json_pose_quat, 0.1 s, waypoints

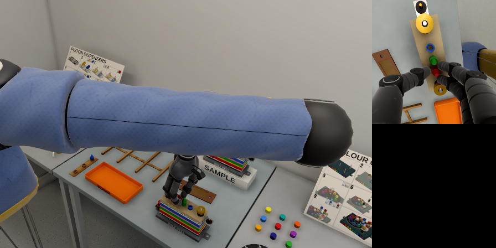R 529 -373 125, -7 2 -100, -95 29 7, 12, tips 0 -18 176, 15 17 178, -15 16 178. Base. Camera -131 -750 948, 72 41 -56, 54 -84 7
{"arm": {"position": [0.529, -0.373, 0.125], "rotation": [0.024, 0.596, -0.802, -0.028], "gripper": 0.012, "thumb": [0.000, -0.018, 0.176], "index": [0.015, 0.017, 0.178], "middle": [-0.015, 0.016, 0.178]}, "base": [0.000, 0.000, 0.000]}

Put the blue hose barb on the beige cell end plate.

{"arm": {"position": [0.529, -0.373, 0.140], "gripper": 0.014, "thumb": [0.000, -0.020, 0.176], "index": [0.015, 0.019, 0.178], "middle": [-0.015, 0.019, 0.178]}, "base": [0.000, 0.000, -0.001]}
